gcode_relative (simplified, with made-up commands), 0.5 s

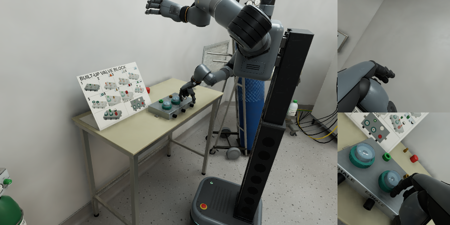R 380 -38 931, -14 -11 -98, 96 -26 -11, 47, tips 17 1 124, 27 85 126, 6 44 74, -13 40 67. L 492 163 1440, 74 -64 -21, -67 -67 -33, 96, tips 17 13 122, 29 -106 123, 6 -107 125, -18 -107 121. Base. Camera 29 1163 1493, 32 -82 -47, -92 -39 5

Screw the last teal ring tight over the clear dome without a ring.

T1 G91 G1 X24.7 Y37.6 Z-0.6 A0.0 B0.0 C0.0 S51.0
T1 M100 (index) 0.9 8.5 -1.2
T2 G91 G1 X0.3 Y-0.4 Z0.3
M100 (base) 0.0 0.0 0.2
